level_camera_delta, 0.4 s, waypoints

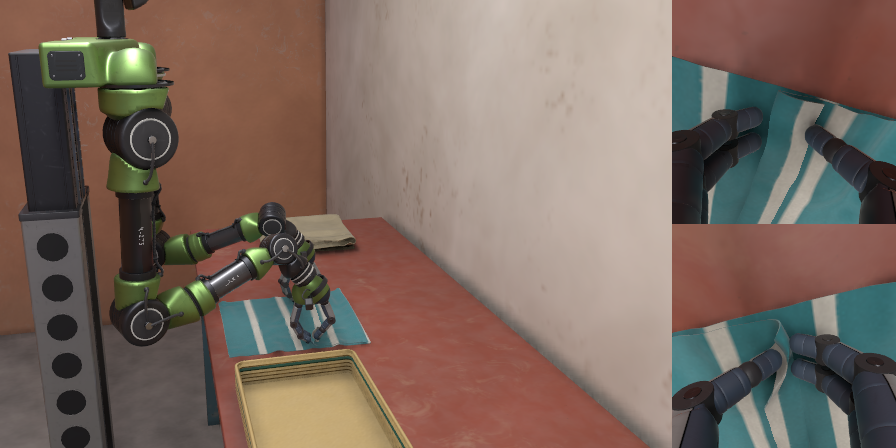R -57 720 1527, 3 100 2, -100 3 -7, 6, tips 0 -10 141, 12 13 144, -12 12 144. L -98 719 1793, 3 100 0, 91 -3 41, 34, tips 0 26 145, 12 -25 146, -12 -25 146. Base. Camera 1539, 0 28 96, 100 0 0

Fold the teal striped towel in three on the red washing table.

R496500507500500500517t500490504i500506502m500506503 L500500492500500500501t500500501i500501500m500500501 B500500500
